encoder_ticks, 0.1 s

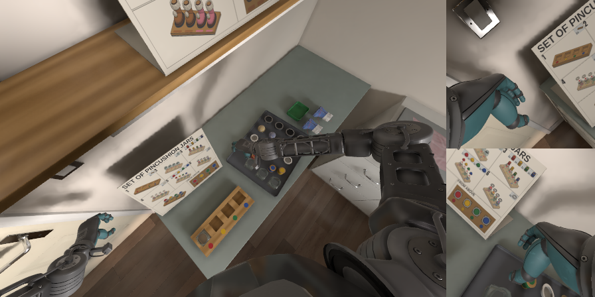R joints 62 59 -109 110 19 -30 60, 438 -197 108, 0 0 -100, 84 54 0, 59, tips 15 10 124, 23 84 126, 6 84 126, -10 41 66. L joints -22 118 -41 138 -12 -44 134, 296 429 209, 0 2 -100, -96 -28 -1, 29, tips 15 -25 124, 24 -69 125, 6 -69 126, -10 -40 66. Torso joints 612. Base. Head -19 69. Camera 213 -18 871, 34 -12 -93, -33 -94 0
2754,2717,810,3299,2259,1708,2735,59,15,10,124,23,84,126,6,84,126,-10,41,66,1792,3386,1579,3620,1909,1542,3571,29,15,-25,124,24,-69,125,6,-69,126,-10,-40,66,612,0,0,2048,1829,2830

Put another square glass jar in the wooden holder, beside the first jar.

2759,2742,805,3320,2259,1713,2725,60,15,10,124,23,84,126,6,84,126,-10,41,65,1791,3385,1580,3621,1909,1541,3570,29,15,-25,124,23,-69,126,6,-69,126,-10,-40,66,612,0,0,2048,1830,2829
